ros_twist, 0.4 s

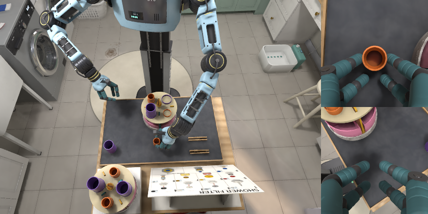R 403 -138 167, 19 49 -85, 93 -36 0, 14, tips 19 -15 131, 19 15 131, -19 15 131, -19 -15 131. L 568 133 47, 8 -43 -90, -98 -19 0, 31, tips 19 24 131, 19 -24 131, -19 -17 129, -19 17 130. Base. Camera 886 197 1034, -47 -8 -88, -15 99 -1

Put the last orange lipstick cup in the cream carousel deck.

right_twist: {linear: {x: 0.000, y: 0.000, z: 0.000}, angular: {x: 0.00, y: 0.00, z: 0.00}}
right_gripper: {position: 0.014}
right_thumb: {thumb_x: 0.000, thumb_y: 0.000, thumb_z: 0.000}
right_index: {index_x: 0.000, index_y: 0.000, index_z: 0.000}
right_middle: {middle_x: 0.000, middle_y: 0.000, middle_z: 0.000}
right_ring: {ring_x: 0.000, ring_y: 0.000, ring_z: 0.000}
left_twist: {linear: {x: -0.007, y: 0.000, z: 0.141}, angular: {x: 0.00, y: 0.00, z: 0.00}}
left_gripper: {position: 0.015}
left_thumb: {thumb_x: 0.000, thumb_y: -0.017, thumb_z: -0.004}
left_index: {index_x: 0.000, index_y: 0.017, index_z: -0.005}
left_middle: {middle_x: 0.000, middle_y: 0.017, middle_z: -0.004}
left_ring: {ring_x: 0.000, ring_y: -0.016, ring_z: -0.006}
cmd_vel: {linear: {x: 0.000, y: 0.000}, angular: {z: 0.000}}
